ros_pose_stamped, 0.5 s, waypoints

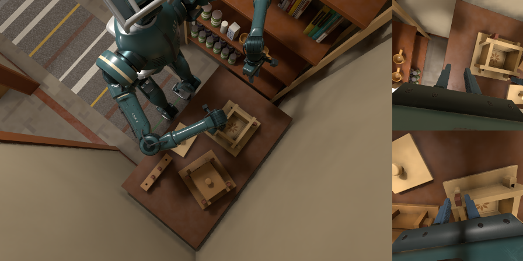R 482 -104 113, 1 0 -100, 0 100 0, 33. L 488 183 217, 34 -4 -94, 0 -100 4, 32. Base. Camera 502 -287 1152, -8 10 -99, 78 62 0
right_pose: {position: {x: 0.4821, y: -0.1038, z: 0.1132}, orientation: {x: 0.001, y: 1.000, z: -0.002, w: 0.003}}
right_gripper: {position: 0.0328}
left_pose: {position: {x: 0.4878, y: 0.1830, z: 0.2171}, orientation: {x: 0.985, y: 0.003, z: 0.174, w: 0.020}}
left_gripper: {position: 0.0318}
base: {forward: 0.0000, left: 0.0000, turn_left: 0.000}

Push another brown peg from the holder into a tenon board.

right_pose: {position: {x: 0.4677, y: -0.1662, z: 0.1432}, orientation: {x: 0.005, y: 1.000, z: 0.000, w: 0.001}}
left_pose: {position: {x: 0.4872, y: 0.1832, z: 0.2170}, orientation: {x: 0.985, y: 0.003, z: 0.174, w: 0.020}}
base: {forward: 0.0000, left: -0.0001, turn_left: 0.000}
